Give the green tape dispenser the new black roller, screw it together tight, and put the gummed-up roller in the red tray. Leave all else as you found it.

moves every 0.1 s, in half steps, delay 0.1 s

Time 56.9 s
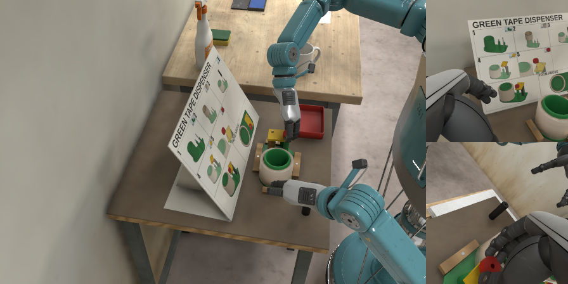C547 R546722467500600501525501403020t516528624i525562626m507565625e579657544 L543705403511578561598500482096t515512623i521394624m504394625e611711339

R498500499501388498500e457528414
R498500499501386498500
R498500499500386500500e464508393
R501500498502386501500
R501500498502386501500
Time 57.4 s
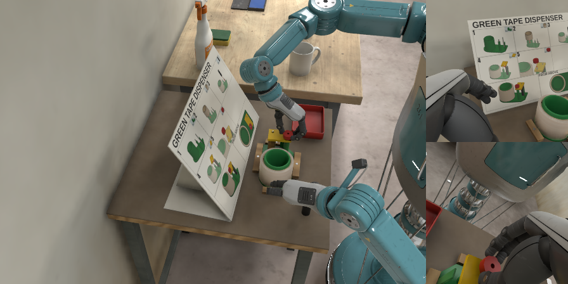C547 R546722468499600499596500471020t516528624i525562626m507565625e569662520 L542705402511579561598500482096t515512623i521394624m504394625e611711339

R501500498502386499500e491492412
R500500500502402501500
R500500500504430501500
R500500500502458501500
R500500500502482501500
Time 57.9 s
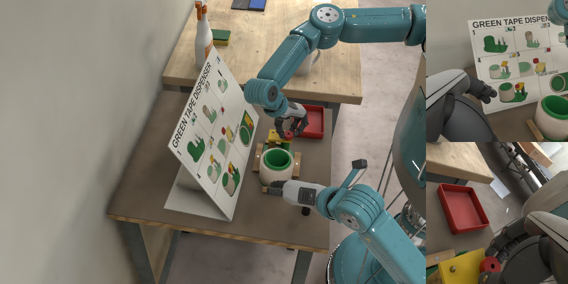C547 R546722467500600499590500544020t516528624i525562625m507565625e568660505 L542705402511578561598500482096t515512623i521394624m504394625e611711339

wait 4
R501500498
hold
hold
R502500499500502500500t500510497i499495498m500496498
R502498501500504500500t499500500i500499500m500499500
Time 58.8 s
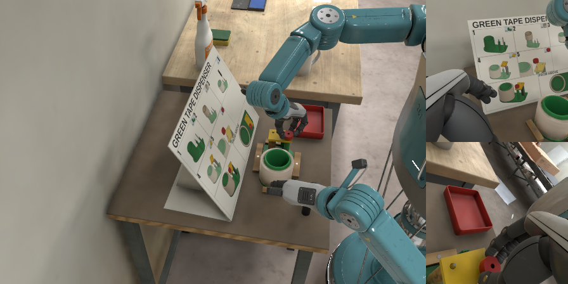C547 R546722467500600500589500545021t516528624i525562626m507565625e568660505 L542705402511578561598500482096t515512623i521394624m504394625e611712339

R500498500500504500500t500499500i500501500m500501500
R500498500500506500500t500499500i500502500m500502500
R501498498500518500500t500499500i500502500m500502500
R500498500500534500500t500498500i500503500m500503500
R500498500500566500500t500494500i499509500m500506500e502502534
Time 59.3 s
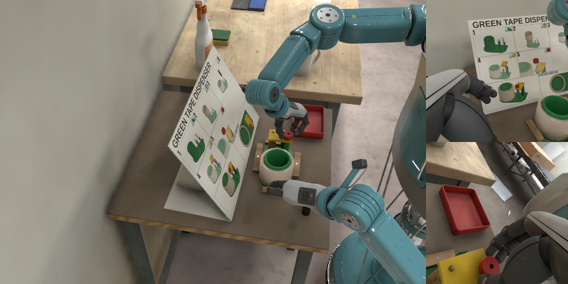C547 R546722467500600500593500536026t516525625i525565626m507567625e568661507 L542705402511578561598500482096t515512623i521394624m504394625e611711339

R499500502500596500500t500495500i499507500
R499500502500610500500t500498500e510500583
R499500502498614499500
R500498500498614499500e525496604
R500498500498614499500
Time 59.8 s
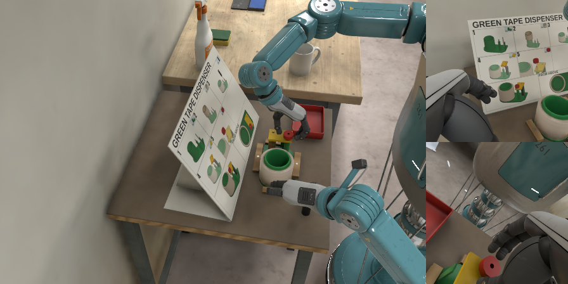C547 R546722467500600501586500449037t515521625i524572626m507573625e571661528 L542705402511578561598500482096t515512623i521394624m504394625e611712339

R500498500500614500500e541480598
R500500500498612501500
R500500500498604501500e540460567
R500500500498596501500
R501498498498582501500e524428518
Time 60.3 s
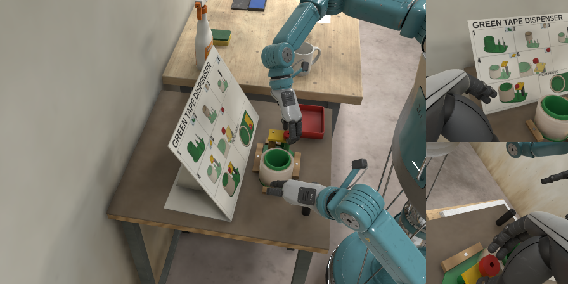C547 R546722467500600501504501400037t515521625i524573626m507573625e582652547 L543705403511578561598500482096t515512623i521394624m504394625e611712339

R502498499498564499500
R502498501498552499500
R502502501500548500500e504444478
R502500501500548500500e505470491
R502500499501554498500e500512506
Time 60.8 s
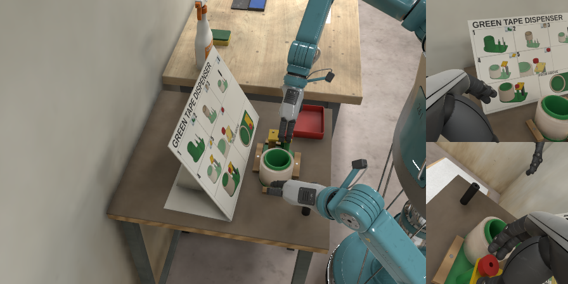C547 R546722467500600501452501412037t515521625i524573626m507573625e584637545 L542705402511578561598500482096t515512623i521394624m504394625e611712339

R500498500500566500500
R496498501499574502500
R496498499499584502500
R499500498499600502500e465516450
R498500499499610502500
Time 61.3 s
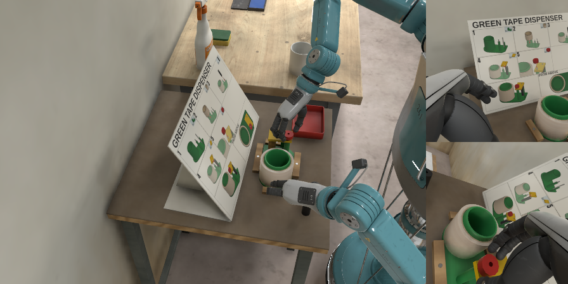C547 R546722467501600501412501452037t515521625i524573626m507573625e582644545 L543705403511578561598500482096t515512623i521394624m504394625e611712339

R498500499500614500500e456504409
R500502500500614500500
R501502498502614501500e466514404
R502504499502596499500
R502504499502564499500
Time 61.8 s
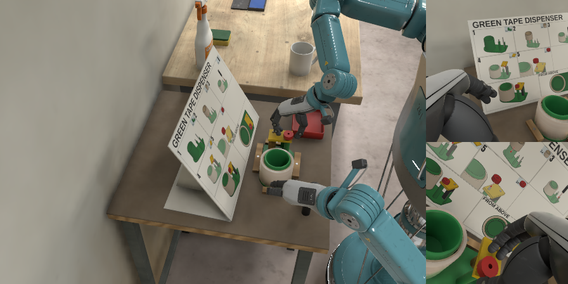C547 R545722467500600500418500557037t515521625i524573626m507573625e570648519 L543705402511578561598500482096t515512623i521394624m504394625e611712339

R502502501500534500500
hold
hold
R501502498501500498500t500502500i500498500
Rt500507500i500494500m500495500
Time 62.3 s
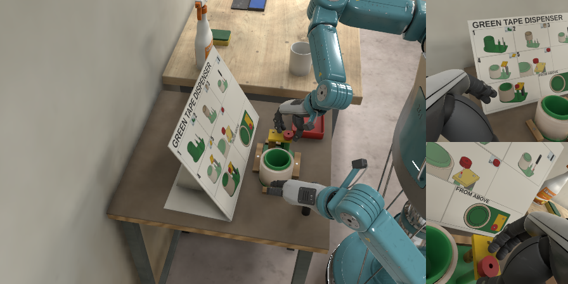C547 R546722467500600500433500574037t515521625i524572626m507573625e570650516 L542705402511578561598500482096t515512623i521394624m504394625e611712339

R502504499i500494500
Rt500506500i500493500m500495500
R500502500t500505500i500493500m500495500
Rt499500500i500498500m500495500
Rm500495500
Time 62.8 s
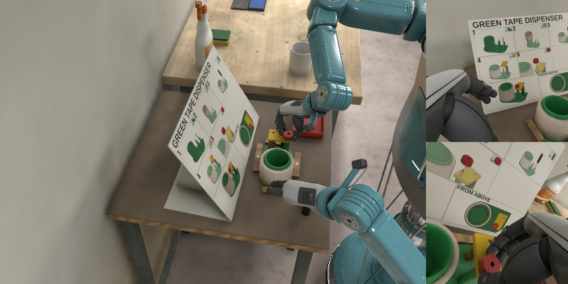C547 R546723467500600500433500574024t515527625i525565626m507565626e570650516 L542705402511578561598500482096t515512623i521394624m504394625e611712339

Rt500509498i499493498m500498499
Rt501517495i498490497m499496497
Rm499495497
Ri498490498
hold
R500498500500498500500i499490497
R500500500500484500500
R500500500500464500500
R500498500500430500500e514478550
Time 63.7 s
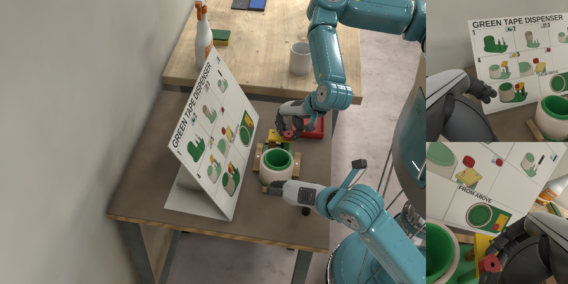C547 R546723467500600500427500568021t515529624i525564626m506565625e570650518 L542705402511578561598500482096t515512623i521394624m504394625e611712339

R500500500500402500500t502516496i498490497m500494498
R500498500500390500500t503517495m500493498e532482589
R500500500500388500500t503519494i497489496m500492497
R500500500500386500500t503521493i497488496e545490593
R502500501498388499500
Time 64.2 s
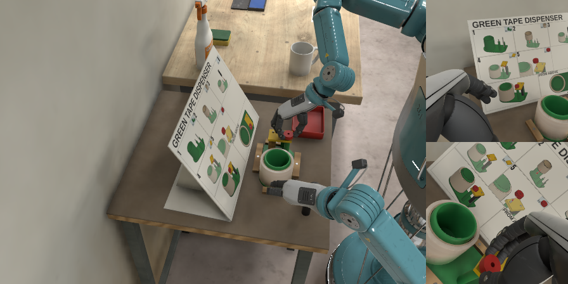C547 R546723467500600501401500485020t515528624i524563626m506564625e579645540 L542705402511578561598500482096t515512623i521394624m504394625e611712339

R502500501498406499500
R502500501499424498500t502520494e520470517
R502500499501432498500e508448486
R501500498500438500500
R498500499500450500500
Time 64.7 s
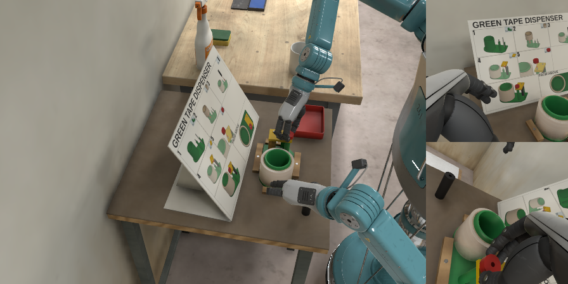C547 R546723467501600501440501420020t515529624i524564626m506564625e584636544 L542705402511578561598500482096t515512623i521394624m504394625e611712339

R496500499499458502500e497524510
R498500499500458500500t501518495i499489497m500494498
R500500500500456500500t501516495i499490497m500495498
R500500500500450500500t501515496m500496499
R500500500500434500500m500495498
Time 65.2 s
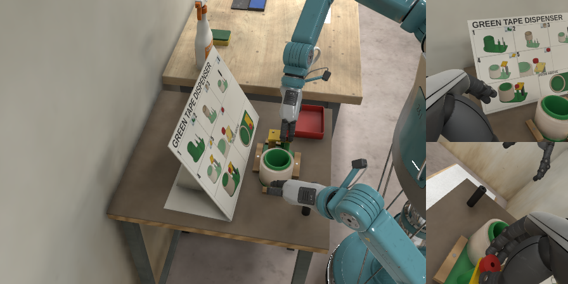C547 R546723467500600501477500403021t515528624i524564626m506564625e583648548 L542705403511578561598500482096t515512623i521394624m504394625e611712339

R502500501500418500500t501518495i498489497m500494498e477556478
R502500501500402500500t502520494m500493497
R501500498500392500500t502521493i498488496m500492497
R501500498500388500500e456526411
R501500498500386500500
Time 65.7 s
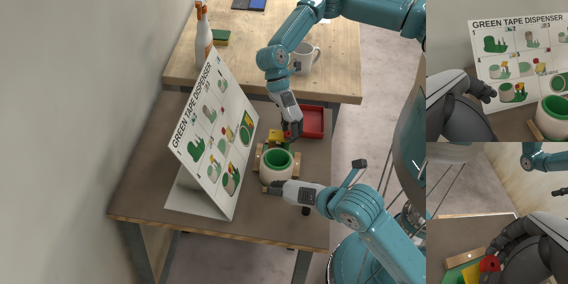C547 R546723467500600500556500417020t515529624i525563626m506564625e574660534 L542705402511578561598500482096t515512623i521394624m504394625e611712339

R501500498502384501500e466508391
R502500499502386501500
R502500501501386502500e482496402
R500500500501386502500
R500500500503406503500e496486438
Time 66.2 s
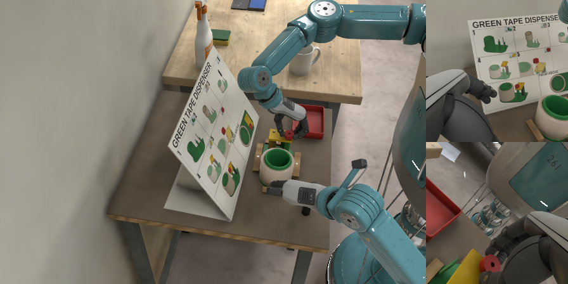C547 R546722467501600498600499506020t515529624i525563626m506564625e568661510 L542705402511578561598500482096t515512623i521394624m504394625e611712339

R500500500503436503500
R498500501503464503500
hold
hold
hold
